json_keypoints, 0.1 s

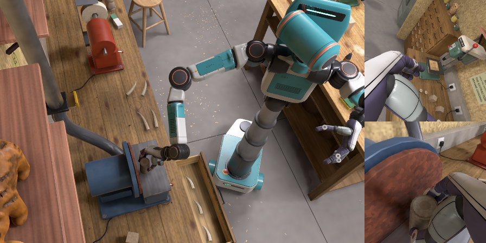R 504 -553 376, 41 -28 -87, -56 -83 0, 46, tips 15 15 122, 21 75 123, 4 76 123, -12 78 120, -28 84 106. L 472 75 881, 34 -88 -32, -80 -45 39, 93, tips 15 10 122, 21 -103 119, 4 -105 123, -13 -106 119, -28 -101 98. Camera 1107 -338 1897, -50 -6 -87, -25 97 8
{"right": {"points": [454.9, -519.2, 480.3, 523.0, -525.4, 376.4, 485.7, -580.0, 376.2], "thumb": [15.3, 14.7, 122.5], "index": [20.7, 75.4, 123.1], "middle": [4.3, 76.1, 123.1], "ring": [-12.3, 78.1, 119.7], "little": [-27.6, 84.2, 105.7]}, "left": {"points": [431.8, 181.0, 919.5, 427.0, 49.5, 902.7, 517.8, 100.4, 858.5], "thumb": [15.0, 9.7, 122.0], "index": [21.3, -103.4, 119.1], "middle": [4.0, -104.9, 122.9], "ring": [-12.6, -105.6, 119.4], "little": [-28.4, -101.5, 98.4]}}

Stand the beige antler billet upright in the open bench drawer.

{"right": {"points": [455.2, -519.0, 480.6, 522.4, -526.5, 376.6, 486.9, -578.4, 376.4], "thumb": [15.3, 18.7, 122.5], "index": [20.7, 74.4, 123.0], "middle": [4.3, 78.6, 123.0], "ring": [-12.3, 72.0, 119.7], "little": [-27.6, 82.8, 106.3]}, "left": {"points": [432.1, 181.1, 919.4, 427.3, 49.6, 902.6, 518.1, 100.6, 858.4]}}
